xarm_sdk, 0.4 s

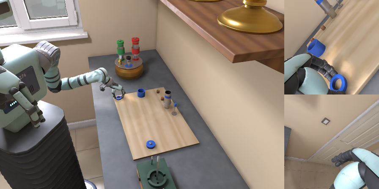R 496 -262 632, 0 0 -100, 100 0 0, 81, tips 13 -10 103, 18 89 104, 3 90 105. L 239 501 25, 0 0 -100, -81 -58 0, 30, tips 13 -17 105, 20 -60 106, 6 -59 106. Base. Camera 841 -446 920, -33 71 -62, 91 42 0
right.set_servo_cartesian([496.4, -262.1, 631.7, 179.9, 0.1, 90.0])
right.set_gripper_position(850)
right.move_thumb(12.6, -10.3, 103.3)
right.move_index(17.8, 89.0, 104.3)
right.move_middle(3.4, 89.6, 105.3)
left.set_servo_cartesian([238.8, 501.1, 24.9, -179.9, 0.1, -54.3])
left.set_gripper_position(314)
left.move_thumb(12.7, -17.1, 105.0)
left.move_index(19.8, -59.9, 106.2)
left.move_middle(5.6, -59.1, 106.0)
base.move(0.0, 0.0, 0.0)

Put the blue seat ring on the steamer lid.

right.set_servo_cartesian([496.4, -261.8, 631.7, 179.9, 0.0, 89.9])
left.set_servo_cartesian([240.5, 503.7, 36.6, -180.0, 0.1, -54.3])
left.set_gripper_position(138)
left.move_thumb(13.6, -29.8, 102.4)
left.move_index(19.4, -53.8, 104.5)
left.move_middle(5.6, -53.9, 103.7)
base.move(0.0, -0.1, 0.0)
